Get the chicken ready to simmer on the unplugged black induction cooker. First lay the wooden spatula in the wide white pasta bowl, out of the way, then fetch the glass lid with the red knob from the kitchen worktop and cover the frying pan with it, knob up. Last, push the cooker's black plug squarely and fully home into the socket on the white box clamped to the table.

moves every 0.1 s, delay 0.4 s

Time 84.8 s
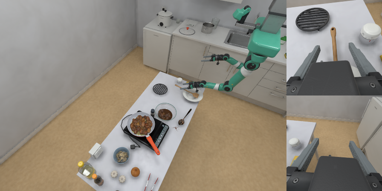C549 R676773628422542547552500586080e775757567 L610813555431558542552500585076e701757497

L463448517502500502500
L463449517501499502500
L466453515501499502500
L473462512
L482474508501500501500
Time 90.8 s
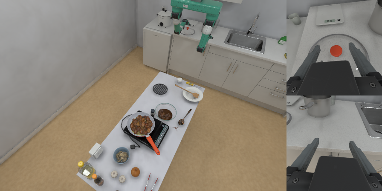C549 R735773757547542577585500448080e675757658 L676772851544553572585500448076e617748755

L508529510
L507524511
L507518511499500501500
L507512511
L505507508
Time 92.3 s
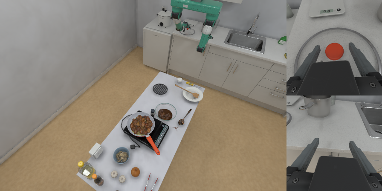C549 R735773757547542577585500448080e675757659 L681788858542558570585500448076e623741763

L500500500500500500490
L500500500500500500490
L500500500500500500490
hold
hold
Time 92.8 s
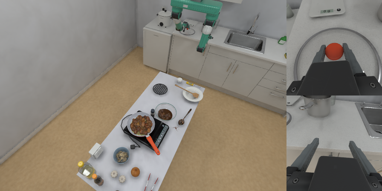C549 R735773757547542577585500448080e675757659 L681788858542558570585500448044e623741764

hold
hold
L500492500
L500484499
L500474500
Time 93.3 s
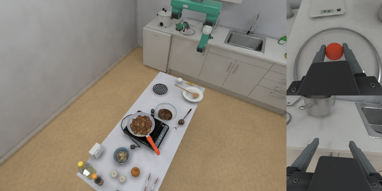C549 R735773757547542577585500448080e675757659 L681788858542557570585500448044e623741763

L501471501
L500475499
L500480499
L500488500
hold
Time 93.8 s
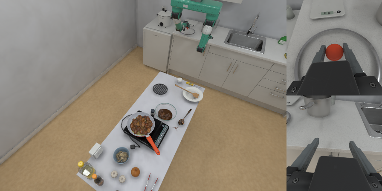C549 R735773757547542577585500448080e675757659 L681782857542558570585500448044e622742763

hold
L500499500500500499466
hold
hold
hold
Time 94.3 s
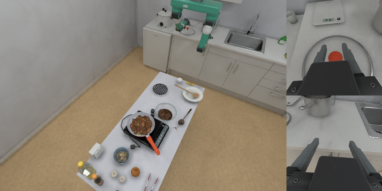C549 R735773757547542577585500448080e675757659 L681776857542558570585500448034e622742763

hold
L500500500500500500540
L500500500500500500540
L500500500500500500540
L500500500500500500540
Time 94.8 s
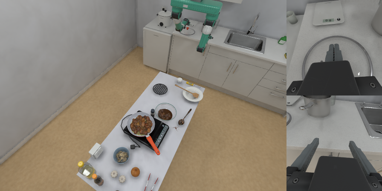C549 R735773757547542577585500448080e675757659 L681776857543557570585499448000e622742762

L500500500500500500540
L500500500500500500539
hold
hold
hold
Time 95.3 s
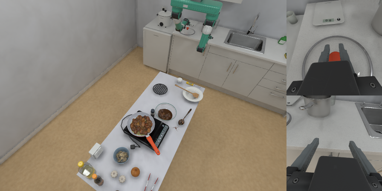C549 R735773757547542577585500448080e675757659 L681776857543557570585499448038e622742762

hold
hold
L498506496
L494515490
L493523489
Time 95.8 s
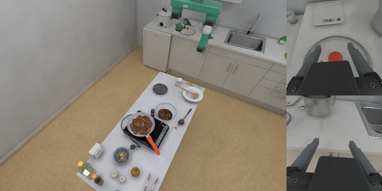C549 R735773757547542577585500448080e675757659 L681776857543557570585499448070e622742762

L496526493500500501500
L501524502
L505521508
L505515508
L503508505
